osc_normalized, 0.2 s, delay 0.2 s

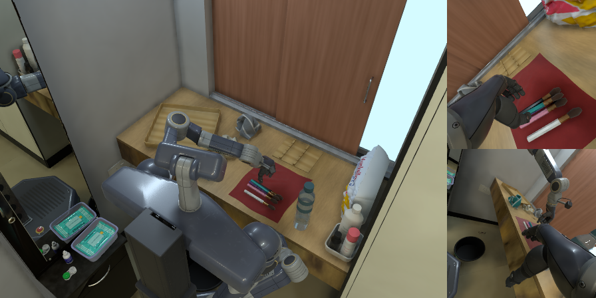R 248 -151 902, 18 25 -95, 54 78 31, 96, tips 15 -12 123, 21 106 124, 4 106 125, -13 107 122, -28 104 102. L 553 46 890, -7 -2 -100, -99 11 6, 40, tips 15 -19 124, 21 -74 125, 4 -74 125, -12 -75 122, -28 -77 109. Base. Camera -453 -498 2235, 55 42 -72, 60 -80 -1

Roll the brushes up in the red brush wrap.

[0.010, -0.019, 0.005, -0.001, 0.003, -0.013, -1.00, 0.000, 0.000, 0.000, 0.000, 0.000, 0.000, 0.000, 0.000, 0.000, 0.000, 0.000, 0.000, 0.000, 0.000, 0.000, -0.065, -0.013, -0.010, 0.006, -0.069, 0.013, -0.05, -0.001, 0.056, 0.000, 0.000, -0.056, 0.000, 0.002, -0.060, 0.000, 0.000, -0.050, -0.006, 0.000, -0.047, 0.000, 0.000, 0.000, 0.000]
